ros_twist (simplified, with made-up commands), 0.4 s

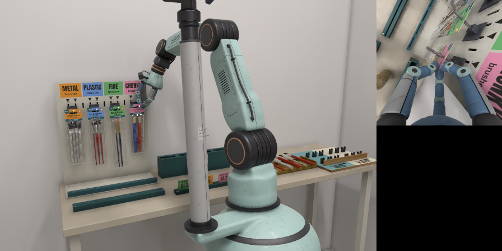R 535 147 1229, 18 40 -90, 98 -4 18, 0, tips 0 -7 146, 5 5 146, -6 4 145. Base. Camera -741 577 1410, 87 -44 -20, -46 -89 -1

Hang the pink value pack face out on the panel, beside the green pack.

twist: {linear: {x: 0.000, y: 0.000, z: 0.000}, angular: {x: 0.00, y: 0.00, z: 0.00}}
gripper: {position: 0.006}
thumb: {thumb_x: 0.000, thumb_y: -0.040, thumb_z: 0.016}
index: {index_x: 0.042, index_y: 0.025, index_z: 0.022}
middle: {middle_x: -0.039, middle_y: 0.025, middle_z: 0.021}
cmd_vel: {linear: {x: 0.000, y: 0.000}, angular: {z: 0.000}}
